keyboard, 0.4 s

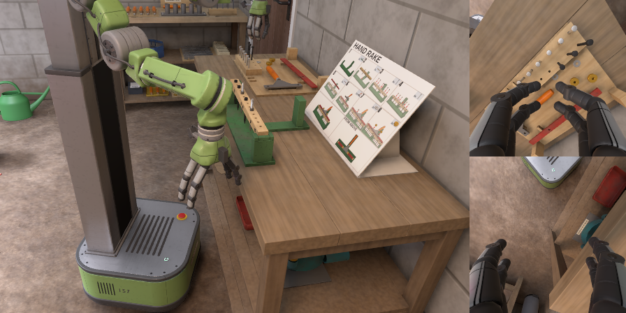R -36 564 738, 0 100 0, 75 0 66, 126, tips 18 -74 147, 18 74 147, -18 74 147, -18 -74 147. L 119 436 1686, 0 100 -1, 55 1 84, 22, tips 19 19 147, 18 -19 146, -18 -19 146, -18 19 146. Base. Camera 1399, 2 54 84, 100 -4 0

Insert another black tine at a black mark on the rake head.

L> a1 f40 w32 x1
